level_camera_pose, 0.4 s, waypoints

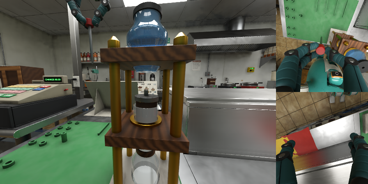R 402 -83 26, 0 100 0, -92 0 40, 126, tips 0 -75 146, 12 74 147, -12 74 147. L -132 -164 278, 0 100 -1, 100 0 2, 11, tips 0 13 145, 12 -16 146, -12 -13 146. Base. Head 24 7. Camera 277, 0 13 99, 100 0 0
R600479257500600500408500540126t500500500i500500500m500500500 L467459320500600499600500502011t500500500i500500500m500500500 B500500500 E500500

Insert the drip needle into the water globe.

R601479256 L496435305500600499599500511000t500484493i500515494m500511496
